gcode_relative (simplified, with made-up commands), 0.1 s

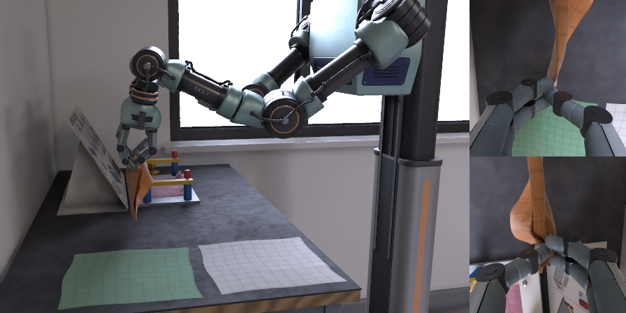R 644 -88 182, 15 17 -97, 99 2 16, 0, tips 0 -6 142, 12 5 143, -12 8 145. L 643 86 188, 17 -16 -97, -99 -2 -17, 0, tips 0 3 145, 12 -2 145, -12 -3 146. Base. Camera 650 1232 426, -21 -96 -19, -98 21 1

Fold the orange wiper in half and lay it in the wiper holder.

T1 G91 G1 X5.0 Y-0.3 Z8.8 A-0.2 B-1.1 C0.0 S0.0
T2 G91 G1 X4.8 Y0.4 Z8.5 A-0.4 B-0.8 C0.0 S0.4
